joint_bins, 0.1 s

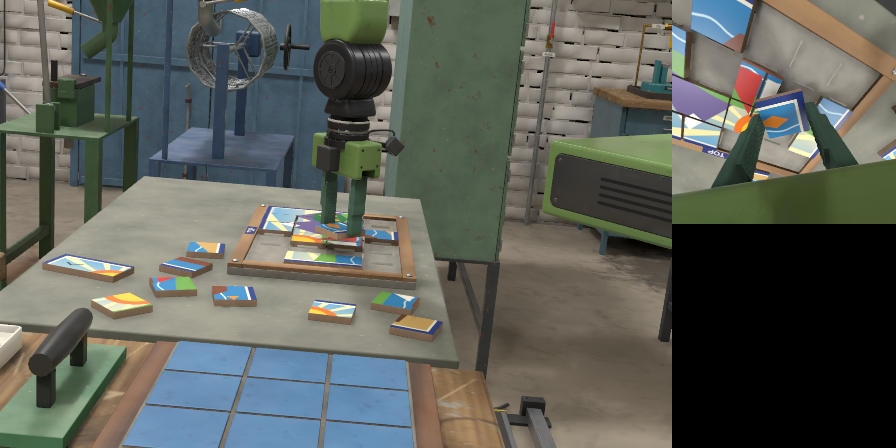R joints -11 53 131 4 -4 99, 640 113 41, 0 0 -100, -100 2 0, 54. Torso joints 816. Base. Camera -442 1034 391, 74 -63 -24, -63 -77 8

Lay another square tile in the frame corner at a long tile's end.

127 129 136 132 119 151 106 128 128 128 128
